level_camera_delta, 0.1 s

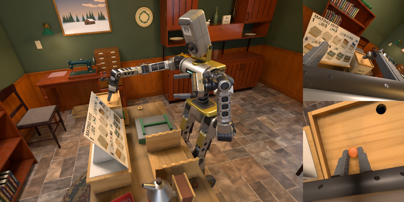R -363 608 1097, -40 91 -9, -21 0 98, 20. L 99 338 700, -99 7 15, 11 -39 91, 110. Base. Camera 826, -3 51 86, 100 5 0

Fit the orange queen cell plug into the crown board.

R498510500500500501480 L500500500 B500500500
